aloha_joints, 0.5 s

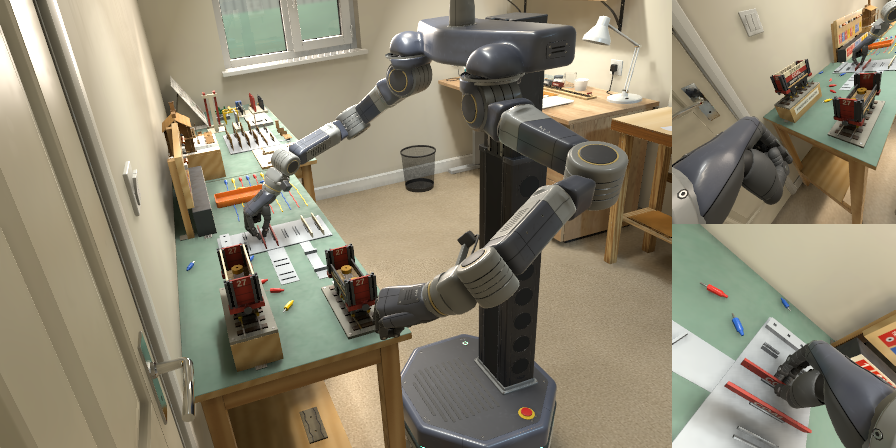R joints 60 57 -95 80 39 -47 32, 568 -284 24, 0 0 -100, 100 1 0, 0, tips 15 41 124, 23 55 126, 6 55 125, -10 40 64, -21 39 57. L joints 89 76 -96 60 135 -72 -68, 432 469 145, 2 -39 -92, -84 49 -23, 0, tips 21 -44 81, 17 -48 125, 6 -44 74, -10 -40 66, -22 -39 60. Torso joints 615. Base. Camera 692 1175 719, -22 -87 -43, -95 29 -11
[1.547, 1.327, -1.672, 1.053, 2.363, -1.255, -1.188, 0.00, 0.021, -0.044, 0.081, 0.017, -0.048, 0.125, 0.006, -0.044, 0.074, -0.010, -0.040, 0.066, -0.022, -0.039, 0.060, 1.051, 0.991, -1.661, 1.395, 0.676, -0.821, 0.564, 0.00, 0.015, 0.041, 0.124, 0.023, 0.055, 0.126, 0.006, 0.055, 0.125, -0.010, 0.040, 0.064, -0.021, 0.039, 0.057, 0.615, 0.000, 0.000, 0.000]

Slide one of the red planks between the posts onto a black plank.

[1.546, 1.327, -1.671, 1.051, 2.363, -1.255, -1.188, 0.00, 0.021, -0.044, 0.081, 0.017, -0.048, 0.125, 0.006, -0.044, 0.074, -0.010, -0.040, 0.066, -0.022, -0.039, 0.060, 1.025, 1.050, -1.623, 1.543, 0.669, -0.970, 0.667, 0.00, 0.016, 0.052, 0.120, 0.022, 0.049, 0.123, 0.006, 0.048, 0.123, -0.010, 0.040, 0.059, -0.021, 0.040, 0.053, 0.615, 0.000, 0.000, 0.000]
